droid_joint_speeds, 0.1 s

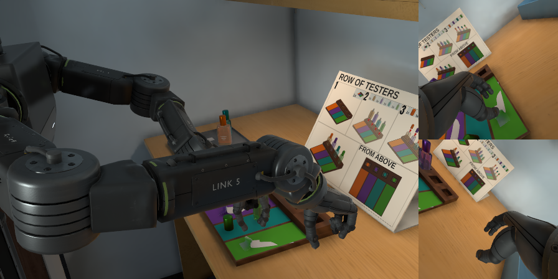R joints 82 64 -92 84 85 -44 4, 599 -363 164, 0 0 -100, 95 30 0, 39, tips 12 14 104, 20 65 105, 5 66 106, -8 33 55, -18 32 50. L joints 72 -8 -99 72 35 -76 103, 524 -159 75, 3 -13 -99, -99 -16 -1, 27, tips 13 -19 105, 20 -59 106, 5 -59 105, -8 -34 56, -18 -33 50. Torso joints 751. Base. Camera 344 -901 604, 13 91 -39, 97 -19 -12

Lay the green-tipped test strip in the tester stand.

[0.01, 0.00, 0.00, 0.01, 0.00, -0.01, 0.00, 0.52, 0.000, 0.000, 0.000, 0.000, 0.000, 0.000, 0.000, 0.000, 0.000, 0.000, 0.000, 0.000, 0.000, 0.000, 0.000, -0.16, -0.12, 0.21, -0.56, -0.02, 0.37, -1.06, 0.76, 0.000, -0.015, 0.000, -0.005, 0.023, -0.004, 0.000, 0.019, -0.005, 0.000, 0.000, -0.011, -0.001, 0.000, -0.010, -0.003, 0.000, 0.000, 0.00]
